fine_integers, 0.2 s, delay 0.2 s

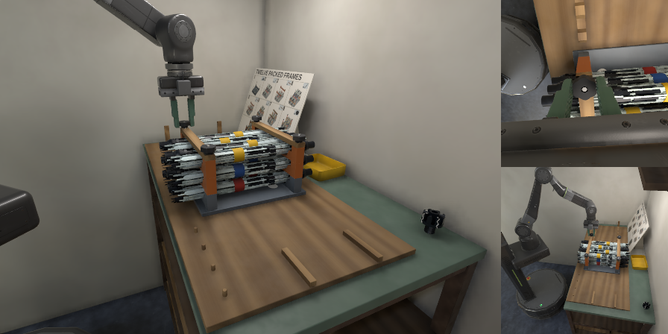R 491 -287 169, 0 0 -100, 72 -69 1, 30. Base. Camera -151 -734 343, 87 34 -37, 37 -93 1
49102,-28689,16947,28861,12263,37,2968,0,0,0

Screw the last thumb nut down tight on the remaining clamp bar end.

49088,-28640,16863,31369,-2177,-14,0,-5,8,1
